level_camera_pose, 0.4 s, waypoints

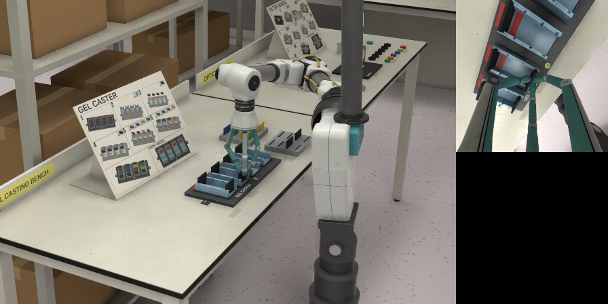R 60 1001 2090, 0 100 -4, 88 -2 -47, 0, tips 0 -8 198, 4 4 198, -3 4 198. Base. Camera 1953, 1 41 91, 100 -1 0
R515750773500600496588498453000t500500500i500500500m500500500 B500500500

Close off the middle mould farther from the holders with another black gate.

R515751773500600496588498453004t500497500i502501500m498501500
